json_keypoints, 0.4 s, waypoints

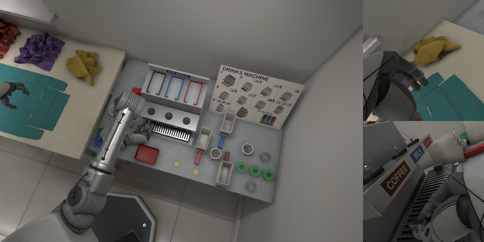R 317 -606 51, 48 -78 -40, -85 -53 3, 1, tips 16 38 134, 18 61 136, 7 49 68, -10 47 60. L 715 -175 270, 0 0 -100, -47 88 0, 67, tips 12 -9 134, 26 -92 136, 7 -93 135, -11 -44 71. Base. Camera -123 -491 1271, 26 -20 -94, -62 -78 0
{"right": {"points": [259.9, -511.9, 99.7, 326.1, -600.0, 50.9, 308.6, -611.0, 51.4], "thumb": [16.5, 37.9, 134.1], "index": [18.0, 60.8, 135.8], "middle": [6.7, 48.9, 68.2], "ring": [-10.5, 46.6, 59.8]}, "left": {"points": [714.3, -174.3, 389.9, 694.0, -136.2, 269.8, 735.1, -212.9, 270.0], "thumb": [11.8, -9.1, 133.9], "index": [26.1, -92.1, 135.6], "middle": [7.1, -92.5, 135.3], "ring": [-11.0, -43.8, 71.2]}, "base": [0.0, 0.0, 0.000]}

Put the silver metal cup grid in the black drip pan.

{"right": {"points": [266.3, -517.6, 106.8, 329.1, -602.4, 48.8, 312.1, -613.0, 49.4], "thumb": [20.5, 71.2, 118.0], "index": [23.8, 26.9, 117.6], "middle": [6.7, 48.9, 68.1], "ring": [-10.8, 46.8, 60.2]}, "left": {"points": [714.8, -173.9, 389.9, 694.4, -135.7, 269.7, 735.6, -212.6, 270.0], "thumb": [11.2, -8.5, 133.8], "index": [26.1, -91.9, 135.6], "middle": [7.2, -92.4, 135.3], "ring": [-11.1, -43.8, 71.3]}, "base": [0.0, 0.1, 0.001]}
